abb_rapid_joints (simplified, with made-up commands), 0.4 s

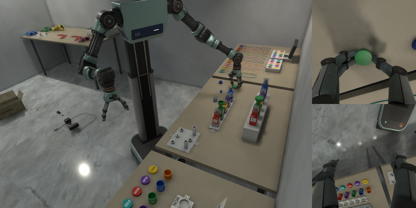R joints 0 37 109 39 -105 -90, 410 -386 222, 0 0 -100, -21 98 0, 126, tips 0 -75 146, 12 74 147, -12 74 147. L joints 4 43 44 52 -60 -34, 333 626 17, 3 0 -100, -100 0 -3, 35, tips 0 26 145, 12 -26 146, -12 -26 146. Torso joints 901. Base. Camera 1404 -583 897, -76 35 -55, 47 88 -9
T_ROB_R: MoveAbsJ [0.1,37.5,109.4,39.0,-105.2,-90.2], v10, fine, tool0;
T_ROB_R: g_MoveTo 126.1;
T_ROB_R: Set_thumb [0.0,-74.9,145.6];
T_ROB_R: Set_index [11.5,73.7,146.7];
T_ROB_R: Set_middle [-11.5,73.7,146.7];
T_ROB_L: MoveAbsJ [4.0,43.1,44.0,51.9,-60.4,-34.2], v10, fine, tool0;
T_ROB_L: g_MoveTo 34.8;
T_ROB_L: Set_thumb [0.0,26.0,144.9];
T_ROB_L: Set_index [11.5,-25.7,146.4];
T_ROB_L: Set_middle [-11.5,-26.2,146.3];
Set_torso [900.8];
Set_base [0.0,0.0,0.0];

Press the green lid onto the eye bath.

T_ROB_R: MoveAbsJ [0.0,37.6,109.5,39.1,-105.1,-90.2], v10, fine, tool0;
T_ROB_R: Set_index [11.5,73.6,146.8];
T_ROB_R: Set_middle [-11.5,73.6,146.8];
T_ROB_L: MoveAbsJ [0.2,45.1,50.4,53.3,-62.1,-30.5], v80, fine, tool0;
T_ROB_L: g_MoveTo 20.1;
T_ROB_L: Set_thumb [0.0,13.9,141.2];
T_ROB_L: Set_index [11.5,-16.7,144.1];
T_ROB_L: Set_middle [-11.5,-17.2,144.0];
